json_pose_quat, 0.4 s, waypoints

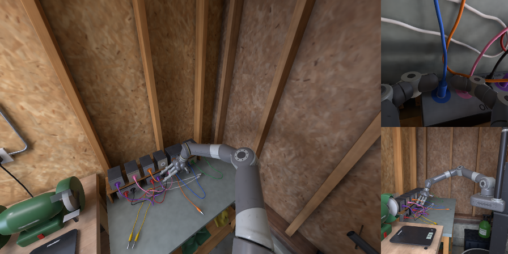R 724 187 38, 9 36 -93, -50 82 27, 17, tips 0 -21 158, 30 122 159, 0 19 160, -30 121 160. Base. Camera 30 147 846, 86 -9 -50, -11 -99 0
{"arm": {"position": [0.724, 0.187, 0.038], "rotation": [0.089, -0.249, 0.950, 0.164], "gripper": 0.017, "thumb": [0.000, -0.021, 0.158], "index": [0.030, 0.122, 0.159], "middle": [0.000, 0.019, 0.160], "ring": [-0.030, 0.121, 0.160]}, "base": [0.000, 0.000, 0.000]}

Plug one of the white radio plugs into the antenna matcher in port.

{"arm": {"position": [0.709, 0.178, 0.060], "rotation": [0.088, -0.246, 0.952, 0.162], "index": [0.030, 0.125, 0.156], "middle": [0.000, 0.020, 0.160], "ring": [-0.030, 0.125, 0.156]}}
